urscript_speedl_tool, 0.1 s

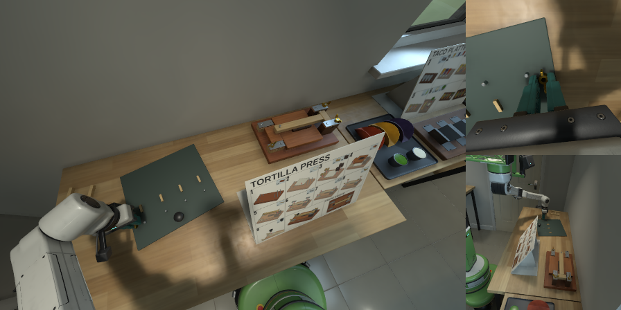R -344 586 36, 0 100 -1, -89 0 -46, 16. Base. Head -17 63. Camera 620, 0 89 45, 100 0 0

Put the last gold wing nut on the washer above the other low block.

speedl(in_tool([-0.002, 0.002, 0.005, 0.00, 0.00, 0.00]), a=5)
rq_move(255)
set_base([0.000, 0.000, 0.00])
set_head([0.00, 0.00])
